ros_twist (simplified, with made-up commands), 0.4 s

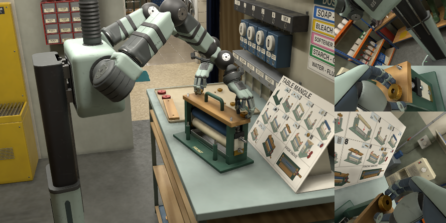R 529 -197 1060, -3 -2 -100, 25 -97 1, 36, tips 13 15 104, 20 64 105, 5 64 105, -8 34 55. L 493 98 1058, -5 -2 -100, 69 72 -5, 36, tips 13 -15 104, 20 -64 105, 5 -64 105, -8 -34 55. Base. Camera -152 -1341 1605, 30 88 -38, 94 -34 -3

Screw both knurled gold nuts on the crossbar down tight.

right_twist: {linear: {x: 0.000, y: -0.001, z: 0.001}, angular: {x: -0.01, y: -0.01, z: 0.63}}
right_gripper: {position: 0.036}
right_thumb: {thumb_x: 0.000, thumb_y: 0.000, thumb_z: 0.000}
right_index: {index_x: 0.000, index_y: 0.000, index_z: 0.000}
right_middle: {middle_x: 0.000, middle_y: 0.000, middle_z: 0.000}
right_ring: {ring_x: 0.000, ring_y: 0.000, ring_z: 0.000}
left_twist: {linear: {x: 0.001, y: 0.003, z: -0.001}, angular: {x: -0.01, y: -0.01, z: 0.63}}
left_gripper: {position: 0.037}
left_thumb: {thumb_x: 0.000, thumb_y: 0.000, thumb_z: 0.000}
left_index: {index_x: 0.000, index_y: 0.000, index_z: 0.000}
left_middle: {middle_x: 0.000, middle_y: 0.000, middle_z: 0.000}
left_ring: {ring_x: 0.000, ring_y: 0.000, ring_z: 0.000}
cmd_vel: {linear: {x: 0.000, y: 0.000}, angular: {z: 0.000}}
